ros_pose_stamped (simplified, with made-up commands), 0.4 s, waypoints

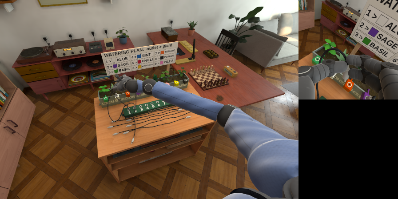R 918 96 293, 78 39 -49, 58 -75 32, 0, tips 0 -13 159, 15 5 161, -15 11 160. Base. Camera 137 -17 921, 68 -10 -73, -14 -99 0
pose: {position: {x: 0.9178, y: 0.0962, z: 0.2931}, orientation: {x: -0.787, y: -0.354, z: -0.504, w: 0.023}}
gripper: {position: 0.0000}
thumb: {thumb_x: 0.0000, thumb_y: -0.0132, thumb_z: 0.1589}
index: {index_x: 0.0152, index_y: 0.0050, index_z: 0.1608}
middle: {middle_x: -0.0152, middle_y: 0.0110, middle_z: 0.1605}
base: {forward: 0.0000, left: 0.0000, turn_left: 0.000}

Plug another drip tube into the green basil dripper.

pose: {position: {x: 0.9265, y: 0.2048, z: 0.2490}, orientation: {x: -0.764, y: -0.282, z: -0.576, w: 0.072}}
gripper: {position: 0.0005}
thumb: {thumb_x: 0.0000, thumb_y: -0.0094, thumb_z: 0.1570}
index: {index_x: 0.0152, index_y: 0.0016, index_z: 0.1590}
middle: {middle_x: -0.0152, middle_y: 0.0076, middle_z: 0.1589}
